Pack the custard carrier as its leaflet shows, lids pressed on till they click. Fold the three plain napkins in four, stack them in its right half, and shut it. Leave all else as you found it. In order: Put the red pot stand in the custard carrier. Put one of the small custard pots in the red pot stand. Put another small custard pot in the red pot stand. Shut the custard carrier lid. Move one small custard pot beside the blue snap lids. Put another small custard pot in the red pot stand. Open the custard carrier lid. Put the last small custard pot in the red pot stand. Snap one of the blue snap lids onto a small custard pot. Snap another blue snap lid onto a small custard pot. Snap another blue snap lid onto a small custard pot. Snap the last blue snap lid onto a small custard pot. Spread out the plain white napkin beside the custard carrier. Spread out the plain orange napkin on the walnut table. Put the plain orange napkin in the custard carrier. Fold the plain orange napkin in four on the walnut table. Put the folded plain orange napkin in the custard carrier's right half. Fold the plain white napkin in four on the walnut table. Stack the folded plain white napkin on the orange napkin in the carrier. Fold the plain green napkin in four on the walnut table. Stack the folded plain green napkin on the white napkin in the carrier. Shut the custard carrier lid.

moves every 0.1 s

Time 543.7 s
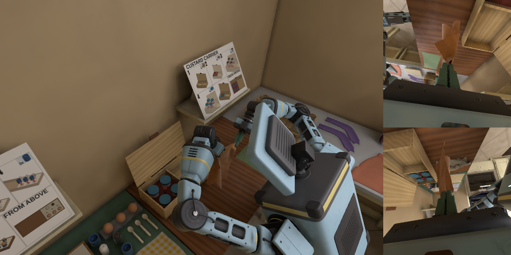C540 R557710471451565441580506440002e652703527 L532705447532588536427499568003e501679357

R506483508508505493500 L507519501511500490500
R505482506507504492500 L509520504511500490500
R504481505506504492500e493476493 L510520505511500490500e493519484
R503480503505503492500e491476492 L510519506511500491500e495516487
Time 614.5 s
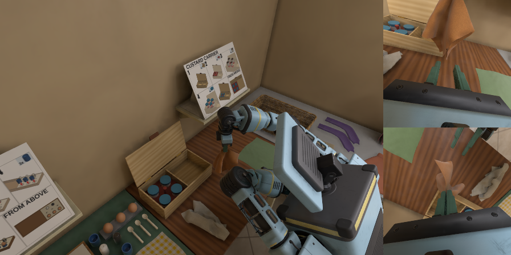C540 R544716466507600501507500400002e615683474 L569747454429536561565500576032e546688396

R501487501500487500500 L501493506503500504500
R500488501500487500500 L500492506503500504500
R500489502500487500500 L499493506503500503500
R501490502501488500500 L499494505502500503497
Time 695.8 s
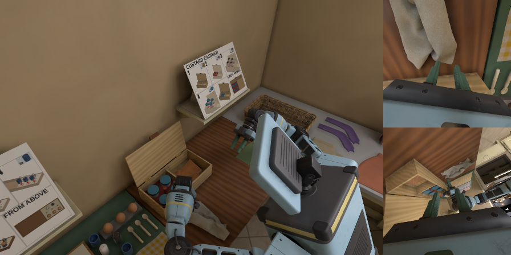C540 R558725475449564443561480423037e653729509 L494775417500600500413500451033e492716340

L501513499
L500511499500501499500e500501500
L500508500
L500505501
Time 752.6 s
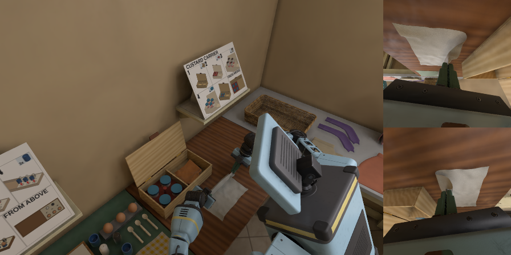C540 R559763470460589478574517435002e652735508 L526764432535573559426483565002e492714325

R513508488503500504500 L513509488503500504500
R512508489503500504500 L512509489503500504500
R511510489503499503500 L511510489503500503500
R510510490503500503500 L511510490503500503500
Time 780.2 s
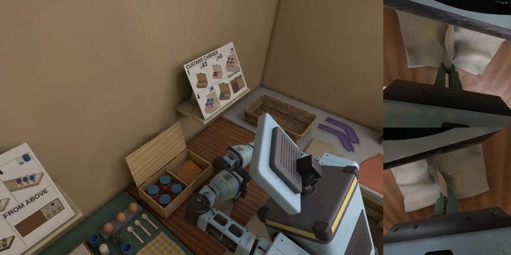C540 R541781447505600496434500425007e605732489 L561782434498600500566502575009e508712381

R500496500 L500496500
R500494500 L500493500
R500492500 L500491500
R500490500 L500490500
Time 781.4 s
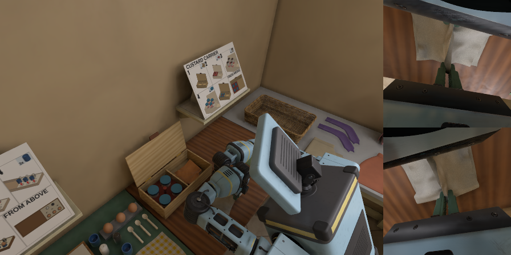C540 R541771447505600496434500425007e605727489 L561773434498600500566501575009e508708381

hold
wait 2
R500499500 L500499500
R500497500 L500497500
R500494500 L500494500
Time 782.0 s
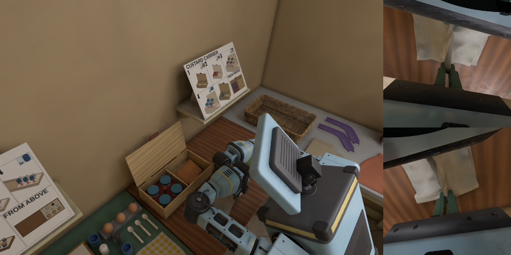C540 R541771447505600496434500425007e604727489 L561772434498600500566501575009e508708381

R500491500 L500492500
R500490500 L500490500
R500489500e499488501 L500489500
R500490500e500485502 L500490500
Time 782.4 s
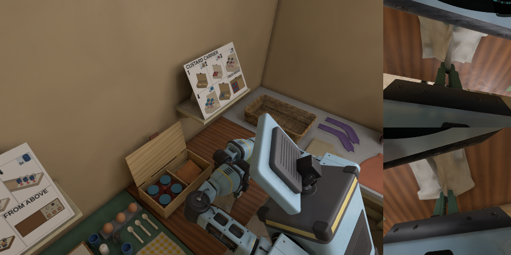C540 R541767447505600496434500425007e604724489 L561768434498600500566502575009e508705380

R500491500e501486502 L500491500
R500493500 L500493500
R499495501 L500495500
R500497500 L500497500
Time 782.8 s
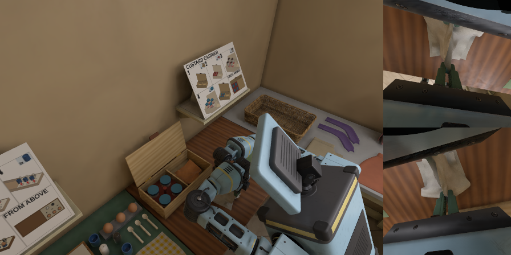C540 R541764447505600496434500425007e604720490 L561765434498600500566501575009e508704380

R500498500
hold
hold
R500499500 L499499500
R500497500 L499497500
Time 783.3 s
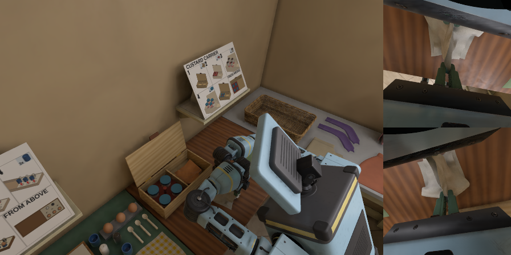C540 R541763447505600496434500425007e604719490 L561765434498600500566502575009e508703380

R500494501 L499494500501500500500
R500493502 L498492499502500501500
R500491502 L497489499502500501500e499489495
R500489502500501500500 L497487499502500501500
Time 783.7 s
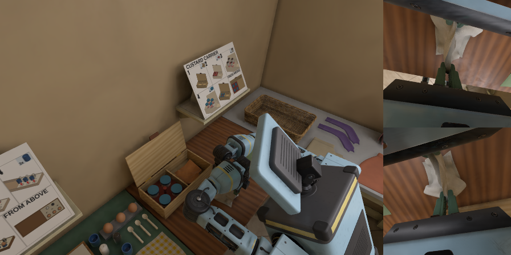C540 R541760448504600496434500425007e604718490 L560761434497600502566500575009e508701378

R500488503500502501500e501489501 L496486499501502501500
R500487503501504501500e503484502 L496487499501503501500
R501489504500506500500e503485502 L495488499502505501500
R501490504500507500500e503488502 L494489499501507501500
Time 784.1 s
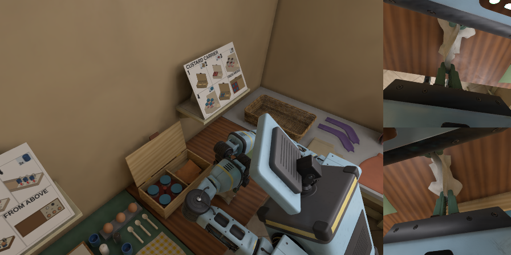C540 R541754449504600496430500429007e605713490 L558755434496600505570500572009e507697376

R500489504500509500500e502490501 L494489500501509501500
R500490504500510500500 L494490499500510500500
R500490505500510500500 L494490499500510500500
R500490505500510500500 L493490499500510501500
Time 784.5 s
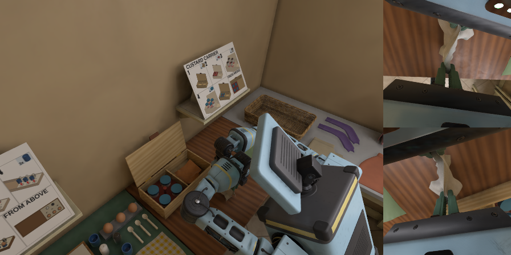C540 R541750451503600496420500440007e606709491 L556751433496600506579500561009e506695373

R500489504500511500500 L493490499501511501500
R501490504500512500500 L493490500501512500500
R501491504500513500500 L491491500500513501500
R500492505500513500500 L490492501500513501500
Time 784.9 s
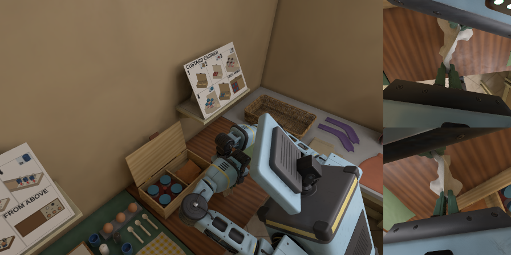C540 R541745453502600495411499455007e607707492 L552746433496600508589500545009e504695370

R500492505500514501500 L489492502500514501500
R500492505500516501500 L488492502500515501500
R501492505500516501500 L488492502500516501500
R501493505500515501500 L488493502501516501500
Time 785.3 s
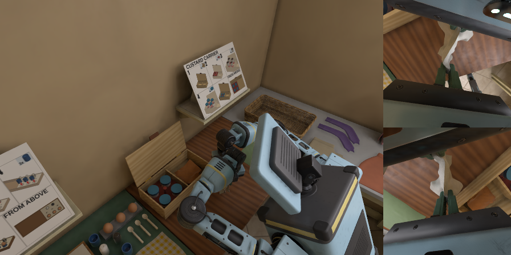C540 R541742455499600495403498477006e609705493 L547743434497600509597501523009e503695368

R500493505499515501500 L488493503501515501500
R500493505499516501500 L487493503500515501500
R500492505500516501500 L487493503500516501500
R499492505500516500500 L487493504501516502500
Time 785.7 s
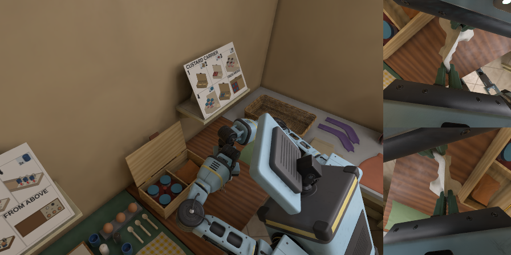C540 R541739457496600495400497501006e611703494 L542740435498599510600502499009e501696365

R498493505500516500500 L486494506501516502500
R498495505501517501500 L485494507501517501500
R497495505501517501500 L483494509501517501500e499499497
R495494504501517501500 L482494510501517501500
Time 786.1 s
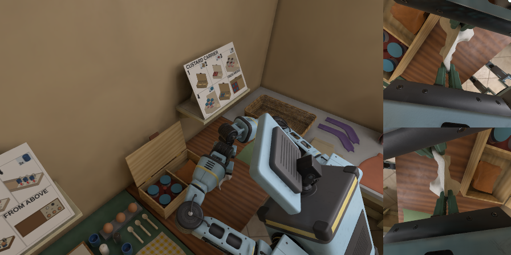C540 R540736460495600497404496527006e611701494 L535737438499599512596504473009e501697364

R495494504501517501500 L483494510501517501500
R495495505501516501500 L483495510501517501500
R495495505501516501500 L483495510501516501500
R496495505501516501500 L484496510501515501500
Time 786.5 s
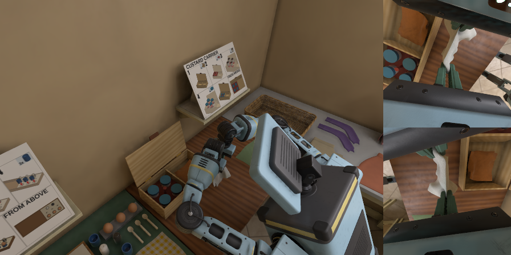C540 R538733462493600500414494551003e611699493 L527734443502599513586505450002e501698365

R497496504500514500500 L486496508501513501500
R497497503500511500500 L489497506501511501500
R498498502500507500500 L493498504500508501500
R499498501500504500500 L496498503500505501500
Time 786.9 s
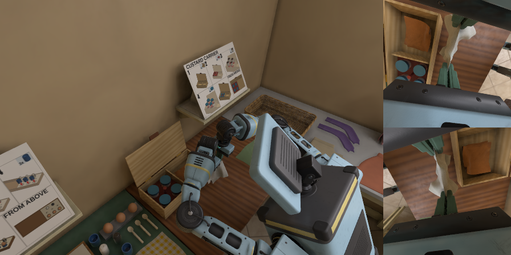C540 R537732463493600501423493564003e610697492 L522733446503599514577507437002e501698366

L498499502
hold
hold
hold
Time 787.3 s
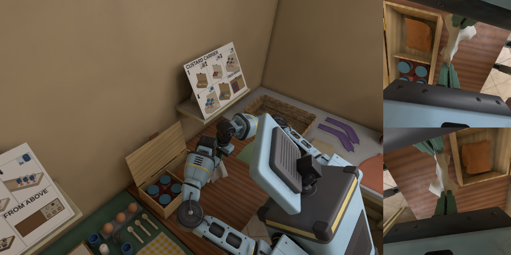C540 R537732463493600502425493566003e610697492 L522733446503599514575507434002e501698366

hold
hold
R499502501501501501500 L499502500
R497505501 L498504500
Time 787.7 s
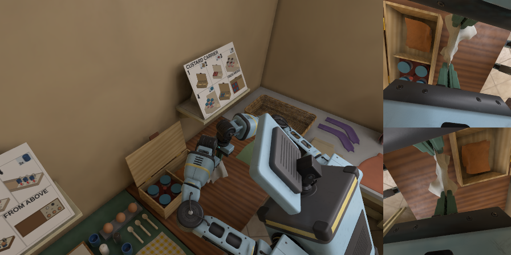C540 R537732463492600502425493566003e610697492 L521733446503599514575507434002e501699366

R496509502 L496508501501500500500
R494512502501500500500 L494512502
R492515502 L493515503501500500500
R492517503502500501500 L493516503502500500500e497506496
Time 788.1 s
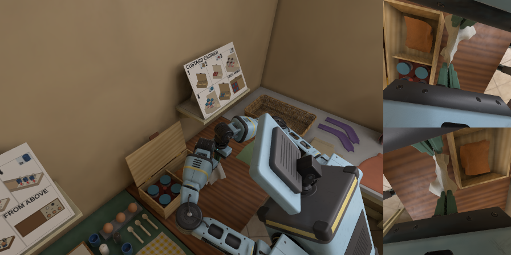C540 R534737464492600503425492566003e608700491 L519738447503599515575508434002e500702366

R492517504 L492516503502500501500
R491515504502500501500 L491515504
R489514507502500501500 L489514506501501501500
R487513508502500502500 L487514508502500502500
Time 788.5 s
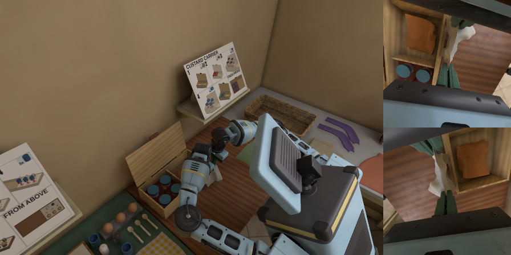C540 R530743466491599506425489566003e606703491 L516744449502599517575510434002e500705365

R486513509502500502500 L486513509502500502500
R486512510502500502500 L486512510502500502500
R486511511502500503500 L486511510502500502500
R486511510502500502500 L486511510502500502500
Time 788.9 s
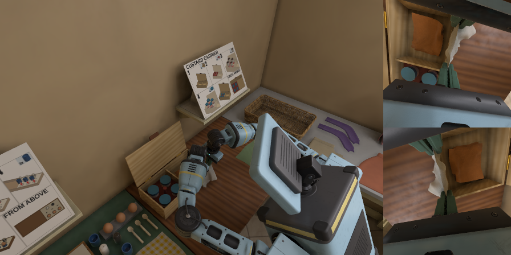C540 R523749471487599509426484565003e604706489 L509750453499598520574514435002e500708366

R486511510502500502500 L486511510502500502500
R486511511502500503500 L485511511502500503500
R486510512502500503500 L486510512502500503500
R486509512502500502500 L486509512503500503500
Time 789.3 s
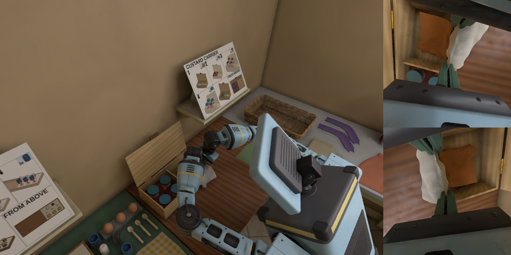C540 R517754475484598512427480565003e601708487 L502755458495597523574519435002e501710369

R486509512502500502500 L486510511503500502500e502502505
R486509511502500503500 L486510511502500502500
R487509510502500503500 L487508510502500503500
R489507510502500502500 L489507509
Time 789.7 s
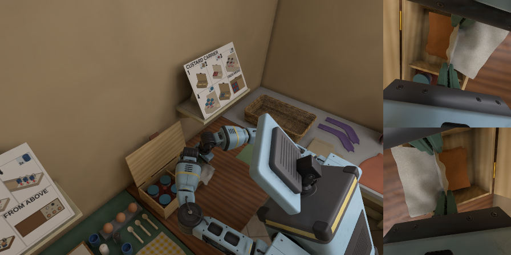C540 R511758480481597514427476564003e598710484 L496759463492596526573524436002e502712371

R492505507502500502500 L492505507501500501500
R495503504 L495503504501500501500
R498502502 L498502502501500501500
hold
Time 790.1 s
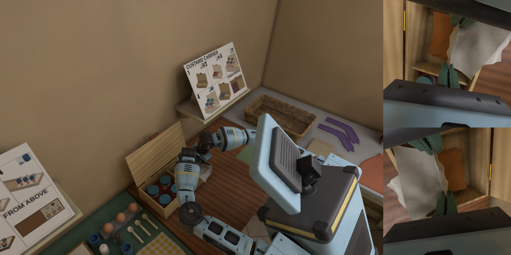C540 R509760482479596516428474564003e597711483 L494761465491596527573525436002e503713373

R500500500 L500500500
hold
hold
hold
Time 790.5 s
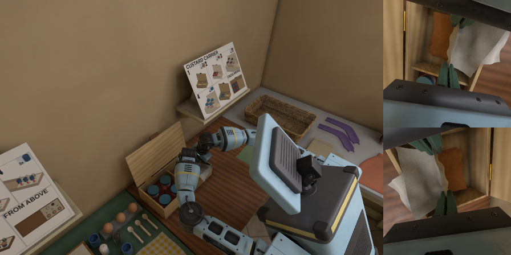C540 R509760482479596516428474564003e597711483 L494761465490596527572525436002e503713373

hold
hold
hold
hold
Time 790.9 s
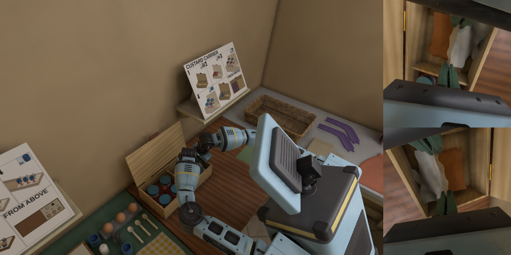C540 R509760482479596516428474564003e597711483 L494761465490596527573525436002e503713373

hold
hold
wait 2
R501498500 L500497499
R501494499 L501494499
